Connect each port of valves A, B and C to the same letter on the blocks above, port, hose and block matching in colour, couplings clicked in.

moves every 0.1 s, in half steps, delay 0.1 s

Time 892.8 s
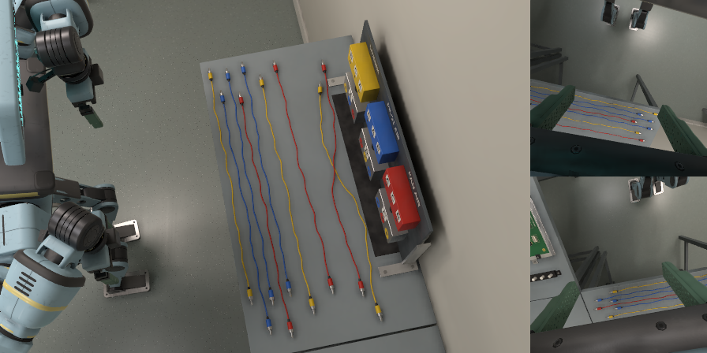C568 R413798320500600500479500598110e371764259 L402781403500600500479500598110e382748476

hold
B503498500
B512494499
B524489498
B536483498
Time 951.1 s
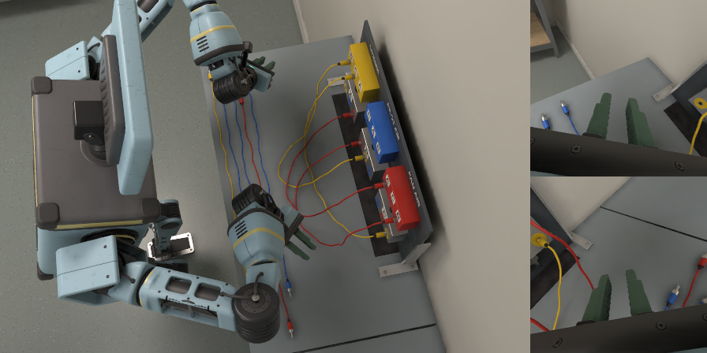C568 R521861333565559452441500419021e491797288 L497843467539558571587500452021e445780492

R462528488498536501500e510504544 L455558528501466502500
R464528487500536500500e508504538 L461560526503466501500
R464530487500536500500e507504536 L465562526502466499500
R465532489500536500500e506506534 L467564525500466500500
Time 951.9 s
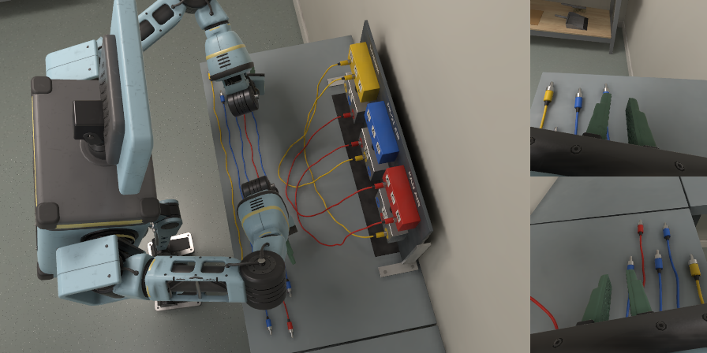C568 R507875328531558424407500462021e495799305 L481870478499557582600500501021e451798492

R492536497500528500500e503524516 L490552502500476500500
R497524499502520499500 L496532500499484498500
R497512499 L497516499
R500500500500502500500
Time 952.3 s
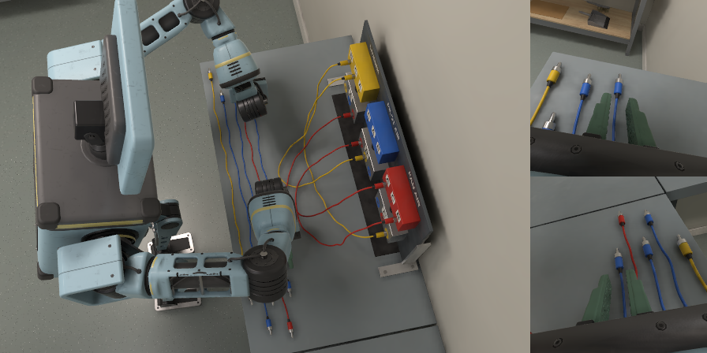C568 R506882328516558420402500480021e495804310 L479880479487557581599500516021e453806490

hold
hold
R504506483500500500497 L498506516
R507510466 L495510535499500503500
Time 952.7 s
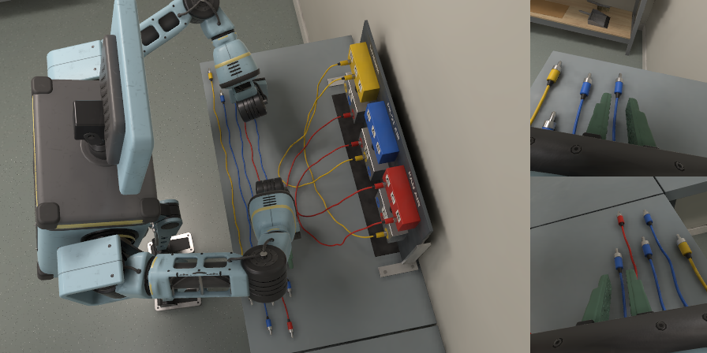C568 R506882328516558420402500480021e495804310 L479880479488557581599500515021e453806490

R510514457 L494516542
R510516457 L493518540
R507518466 L495518533
R506516478 L497516523
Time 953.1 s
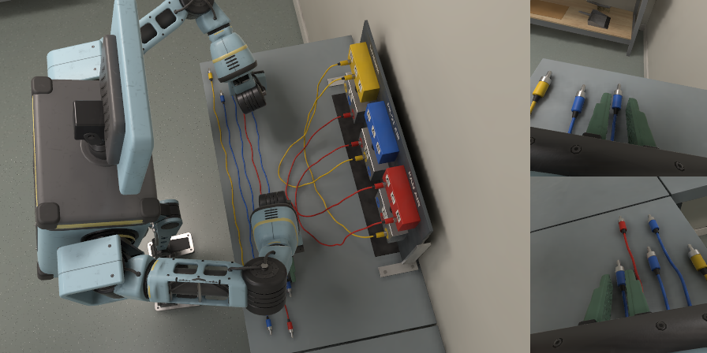C568 R508885319516558420402500480018e495804303 L478884488487558581599501516021e449807495

R510512489 L498512512
R512508497 L499508503
R510508502 L500508500
R503510503 L500510500
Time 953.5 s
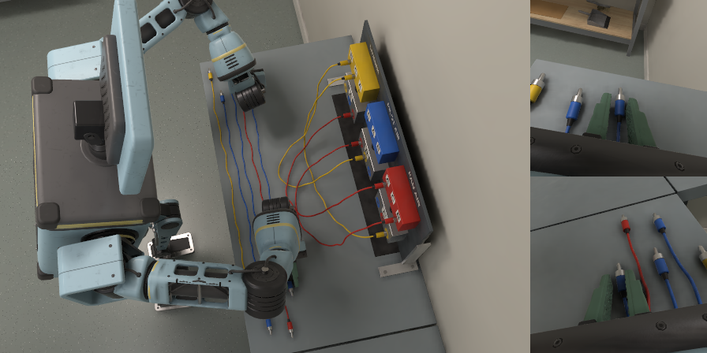C568 R510887317516558420402500480018e495806301 L478886490487558581599501515021e448808496

hold
R500502500
R500502500500498500482 L501500497500500500479
hold
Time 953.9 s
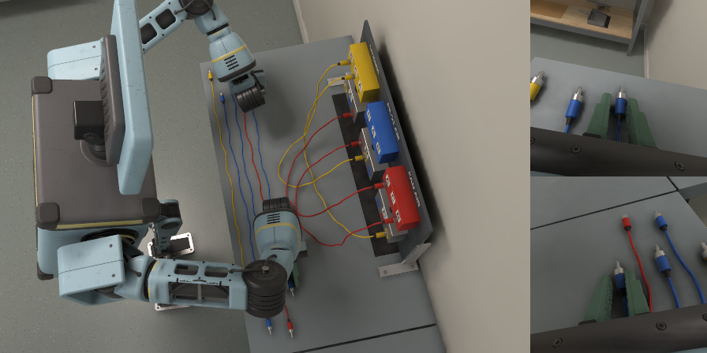C568 R510888317516557420402500480018e495807302 L477887490487558581599501515021e448809496

hold
hold
hold
hold
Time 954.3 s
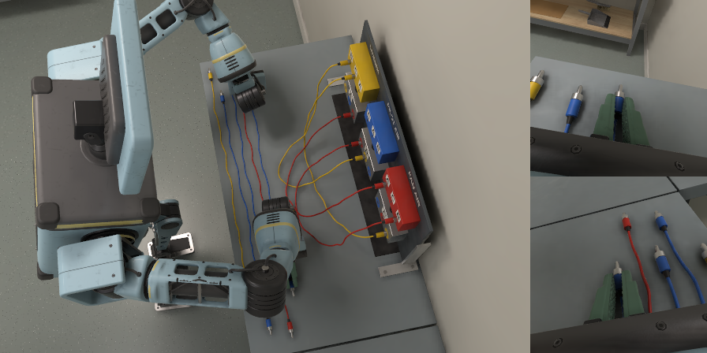C568 R510888317517557420402499479011e495807302 L477887490487558581599501515011e448809495

R502480504502498499500 L502484499
R503456507502494499500e498464496 L503468497500502500500e498476501
R507432512500482500500e495442493 L507448491500510500500
R509420516498470501500 L510438487500518500500
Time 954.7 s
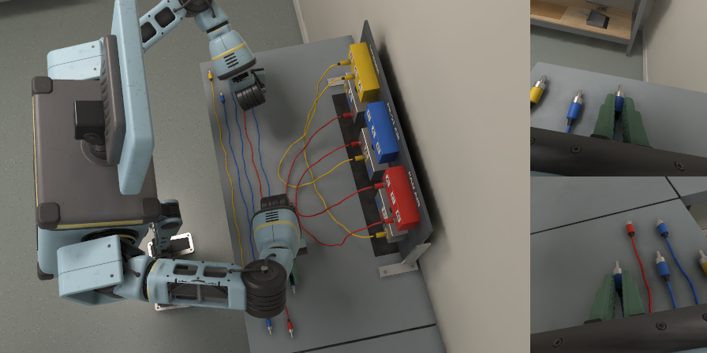C568 R511882318520558421403500476011e495803301 L478883489488558581599501514011e448807496

R514414518500464500500 L514430487500522500500
R519414518500464500500 L519426488500526500500
R522416521500464500500 L525426483500528500500
R524420527500464500500e481436486 L527428477500526500500
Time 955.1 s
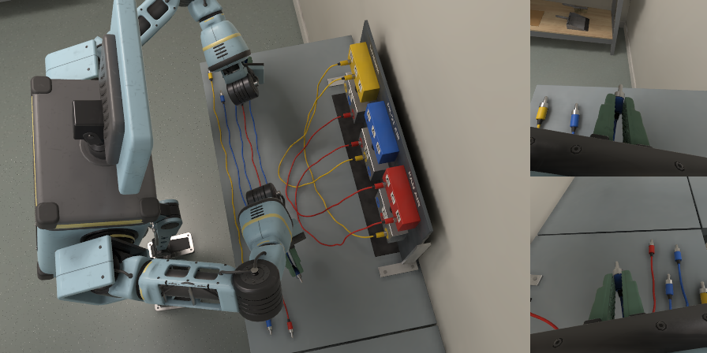C568 R514863322540558429413500451011e492789298 L482867486503558581600501496011e445797498

R529422533500462500500e476436491 L531432471500526500500
R533422536500462500500 L534436463500528500500e500456489
R534424538500464500500 L536442458500528500500e506458482
R536424539500464500500 L541442454500526500500
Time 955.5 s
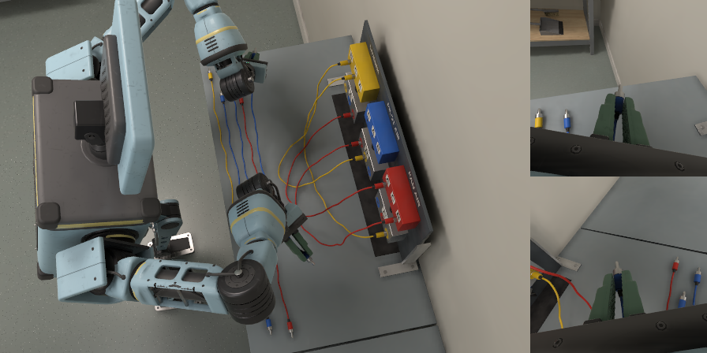C568 R521846329558558443430500429011e487776295 L488853479520558579597501476011e444788497

R538430543500462500500 L543448453500526500500
R538432547500462500500 L542450451500528500500
R539434551500462500500 L541450450500528500500
R541440554500462500500 L543452447500528500500
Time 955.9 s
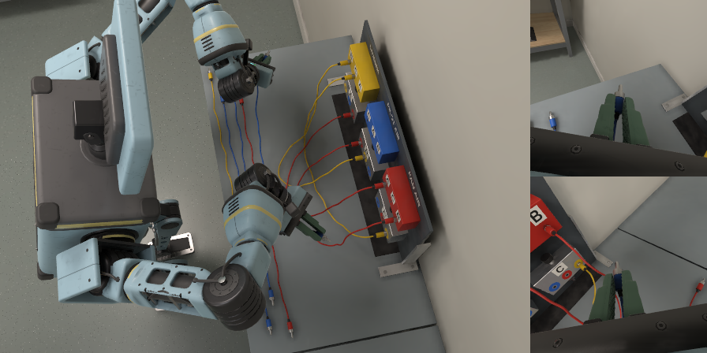C568 R529831339571559460452499412011e482767291 L497841469535558574590501457011e445781492

R546456561500462500500 L544454446500528500500
R547476565502462499500 L545458444498528501500e509474475
R545514559502462499500 L547462443498526501500e510472472
R538548549500462500500 L546464441499528498500
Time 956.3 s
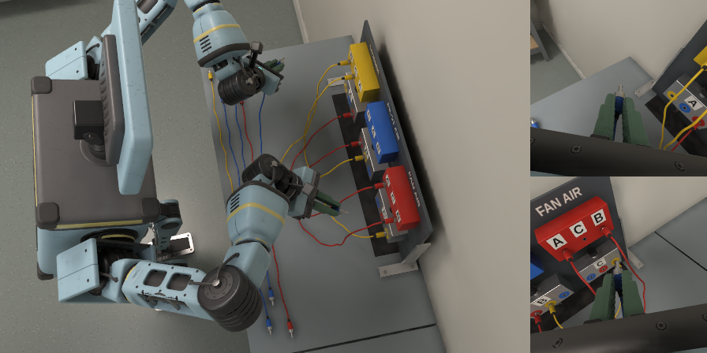C568 R539824352579559482478499402011e480765290 L507832456549559565579502439011e447775487

R530572530500464500500 L547468438499528498500
R525584518503464501500e516546476 L551474437500528500500
R520592511503464501500 L552482434500528500500
R519596509500468500500 L551488432500528500500
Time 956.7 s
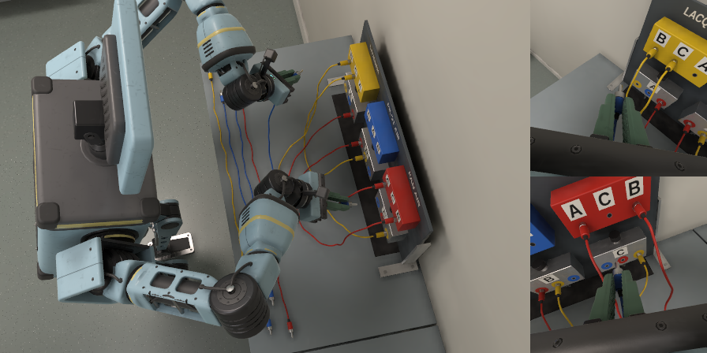C568 R545839359581559504505500400011e484773288 L517825443561559553565502424011e450771481

R522600510500480500500e525574492 L551494432498528501500e513502486
R525600513500492500500e527584508 L553500431497528499500e521500467
R533582525e527570532 L552506434499528498500
R542552536 L552506434500528500500
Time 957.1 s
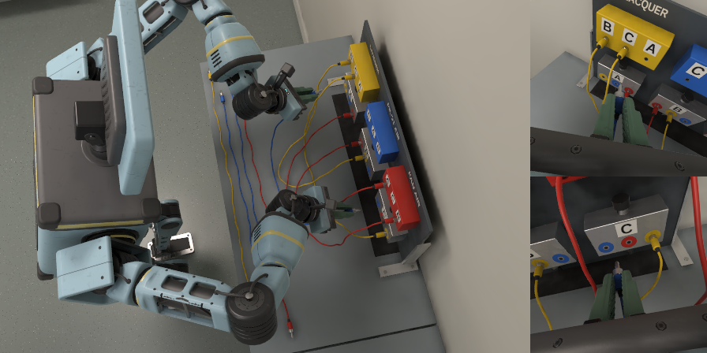C568 R550860361579559514518499402011e489788287 L529824428571559539548501412011e455772474

R539536531 L551518437500528500500
R537512521 L556516439499528498500
R524502509 L561520450498528501500
L565524463498528501500
